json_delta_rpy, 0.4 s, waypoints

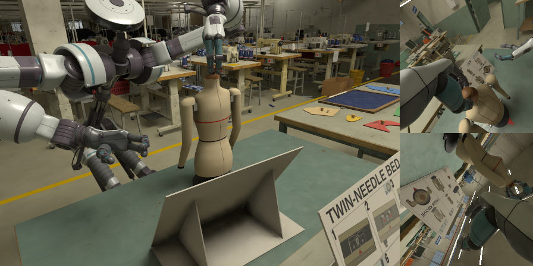R 601 -421 264, 91 -42 3, 42 91 0, 71, tips 22 12 153, 30 103 154, 6 103 154. L 659 -55 455, -1 0 -100, -59 80 1, 38, tips 21 -29 153, 30 -87 155, 5 -86 154. Base. Camera 1141 -865 593, -52 77 -38, 84 54 -3

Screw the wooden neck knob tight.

{"right": {"position": {"x": 0.1, "y": -0.6, "z": -0.4}, "thumb": {"thumb_x": 0.2, "thumb_y": -0.1, "thumb_z": 0.0}, "index": {"index_x": 0.0, "index_y": 0.2, "index_z": 0.0}, "middle": {"middle_x": 0.0, "middle_y": 0.2, "middle_z": 0.0}}, "left": {"position": {"x": -0.4, "y": -1.1, "z": 0.5}, "rotation": {"roll": -0.7, "pitch": -0.4, "yaw": 41.5}, "thumb": {"thumb_x": 0.1, "thumb_y": 0.4, "thumb_z": 0.0}, "index": {"index_x": 0.0, "index_y": -0.2, "index_z": -0.7}, "middle": {"middle_x": 0.0, "middle_y": 0.1, "middle_z": 0.0}}, "base": {"forward": -0.1, "left": 0.1, "turn_left": 0.0}}
